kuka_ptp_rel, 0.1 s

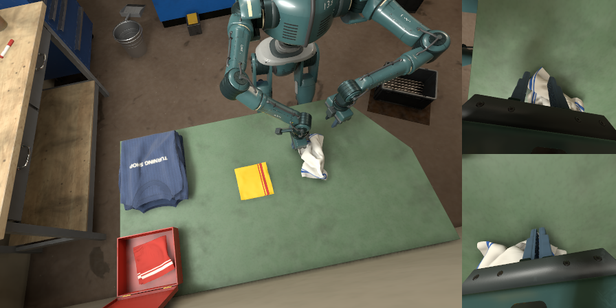R joints 89 19 -120 89 90 -59 -20, 457 -73 832, 1 0 -100, -100 -1 -1, 4. L joints 86 31 -101 108 82 -79 3, 406 89 915, 0 1 -100, 96 26 0, 35. Torso joints 430. Base. Camera 876 -348 1843, -39 -2 -92, 14 99 -8

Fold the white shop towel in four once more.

R: PTP_REL {A1 1.19, A2 0.53, A3 0.63, A4 1.48, A5 0.45, A6 -1.00, A7 0.56}
R: GRIP(6.3)
